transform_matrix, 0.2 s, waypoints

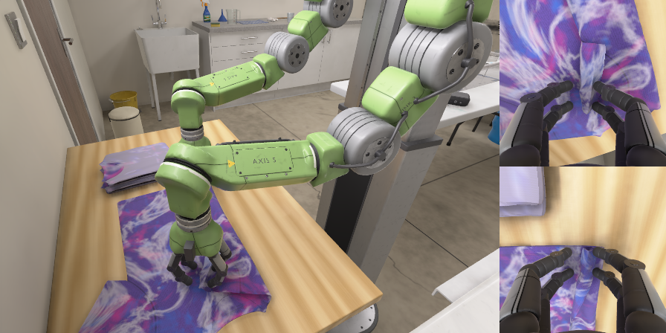R 396 -123 24, 1 0 -100, -99 -11 -1, 30, tips 19 -23 147, 18 23 147, -18 23 147, -18 -23 147. L 443 187 24, 0 0 -100, -91 42 0, 30, tips 19 23 147, 18 -23 147, -18 -23 147, -18 23 147. Base. Camera 465 533 518, -28 -78 -57, -94 33 1
right matrix: 0.114 -0.993 0.008 0.396 -0.993 -0.114 0.002 -0.123 -0.001 -0.008 -1.000 0.024; gripper: 0.030; thumb: 0.019 -0.023 0.147; index: 0.018 0.023 0.147; middle: -0.018 0.023 0.147; ring: -0.018 -0.023 0.147
left matrix: -0.415 -0.910 0.002 0.443 -0.910 0.415 0.003 0.187 -0.004 -0.001 -1.000 0.024; gripper: 0.030; thumb: 0.019 0.023 0.147; index: 0.018 -0.023 0.147; middle: -0.018 -0.023 0.147; ring: -0.018 0.023 0.147
base: 0.000 0.000 0.000

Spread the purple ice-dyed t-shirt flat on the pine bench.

right matrix: 0.114 -0.993 0.009 0.399 -0.993 -0.114 0.002 -0.122 -0.001 -0.009 -1.000 0.023
left matrix: -0.415 -0.910 0.002 0.445 -0.910 0.415 0.003 0.185 -0.004 -0.001 -1.000 0.023
